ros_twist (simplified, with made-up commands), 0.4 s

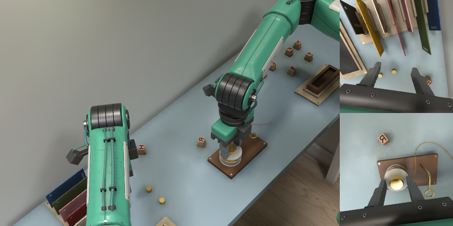R 449 39 859, 0 1 -100, -13 -99 -1, 44. L 608 278 897, 1 0 -100, 78 -62 0, 67. Camera 131 640 1785, 42 -50 -76, -81 -58 -7

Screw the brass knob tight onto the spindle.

right_twist: {linear: {x: 0.000, y: -0.001, z: 0.000}, angular: {x: 0.01, y: -0.01, z: 0.01}}
right_gripper: {position: 0.015}
left_twist: {linear: {x: 0.000, y: -0.001, z: 0.000}, angular: {x: 0.00, y: 0.00, z: 0.00}}
left_gripper: {position: 0.067}
